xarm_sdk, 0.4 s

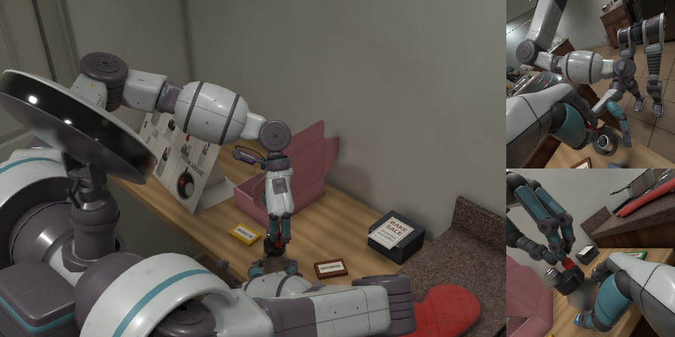R 584 105 68, 73 56 -38, 61 -79 -1, 59, tips 22 16 153, 29 96 155, 7 96 155. L 587 97 193, 2 0 -100, 58 81 1, 6, tips 22 -44 153, 33 -68 154, 9 -73 155. Base. Camera -280 -701 1299, 56 57 -60, 69 -72 -3
right.set_servo_cartesian([584.1, 104.9, 68.2, -178.8, -67.5, 36.4])
right.set_gripper_position(425)
right.move_thumb(21.5, 16.5, 153.3)
right.move_index(29.5, 96.5, 154.6)
right.move_middle(6.5, 96.2, 154.6)
left.set_servo_cartesian([587.0, 97.1, 193.4, 179.3, 0.8, 144.4])
left.set_gripper_position(42)
left.move_thumb(21.6, -44.5, 153.4)
left.move_index(33.2, -68.1, 154.2)
left.move_middle(8.8, -73.5, 154.7)
base.move(0.0, 0.0, 0.0)

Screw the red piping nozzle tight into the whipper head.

right.set_servo_cartesian([584.3, 104.8, 68.8, -179.3, -67.7, 36.9])
right.set_gripper_position(320)
right.move_thumb(24.7, 50.5, 146.3)
right.move_index(28.9, 73.8, 150.5)
right.move_middle(7.4, 84.8, 152.4)
left.set_servo_cartesian([588.5, 94.9, 192.3, 179.7, -0.7, 93.4])
left.set_gripper_position(0)
left.move_thumb(19.2, -58.3, 149.1)
left.move_index(32.5, -64.1, 152.4)
left.move_middle(8.5, -64.7, 151.3)
